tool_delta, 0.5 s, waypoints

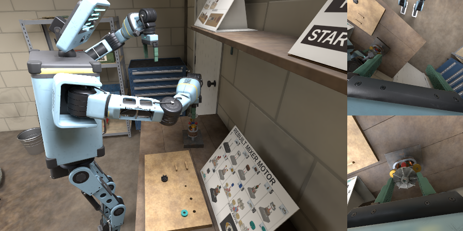R 103 538 997, 0 100 0, 0 0 100, 56. L -133 230 1107, 0 100 0, -54 0 84, 110. Base. Camera 1547, -1 48 88, 100 2 0

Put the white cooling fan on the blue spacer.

R499500505500501499488 L500500500
